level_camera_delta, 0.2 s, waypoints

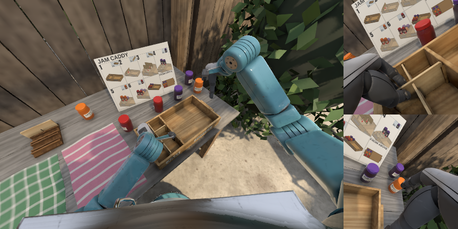R 160 363 430, 0 100 0, -8 0 100, 96, tips 15 -12 123, 21 106 124, 4 106 125. L -101 539 279, 11 97 21, 61 9 -78, 0, tips 16 -40 124, 22 -52 125, 1 -52 125. Base. Camera 1396, 0 80 60, 100 0 0

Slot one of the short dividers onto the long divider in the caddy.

L500503500500500500500t504469484i497519490m504513493 B500500500
